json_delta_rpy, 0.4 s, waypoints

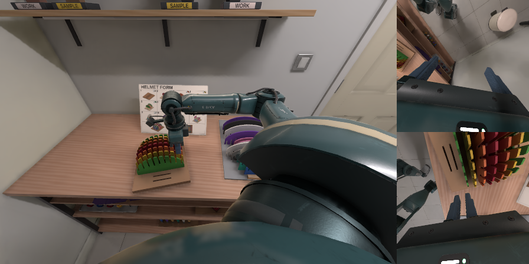R 414 -269 170, 1 0 -100, 81 -58 1, 13. L 271 330 458, 1 0 -100, 0 100 0, 110. Base. Head -45 41. Camera 89 -60 584, 54 -54 -65, -71 -71 0

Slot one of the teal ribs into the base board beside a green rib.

{"right": {"position": {"x": -106.9, "y": -109.8, "z": 0.4}, "rotation": {"roll": 0.1, "pitch": 0.1, "yaw": -5.5}}, "left": {"position": {"x": 0.1, "y": 0.4, "z": -0.2}}}
